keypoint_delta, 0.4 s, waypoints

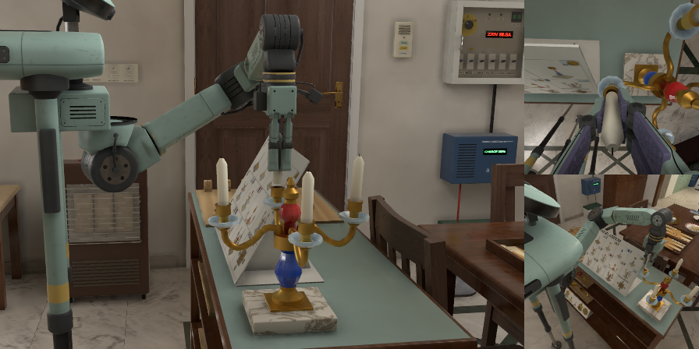R 35 241 1266, 1 100 -2, 19 -2 -98, 17. Base. Camera 515, 0 21 98, 100 -2 0

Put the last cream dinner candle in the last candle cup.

R501506502500501492498500503 B500500500
